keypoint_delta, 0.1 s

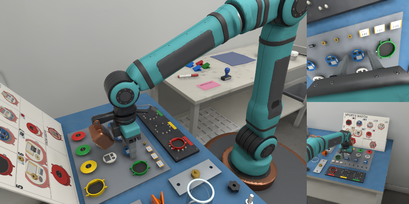R -94 477 476, 0 100 0, 47 0 -88, 56. Camera 1302, -2 53 85, 100 3 0

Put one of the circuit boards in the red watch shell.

R500500500509500482491500518
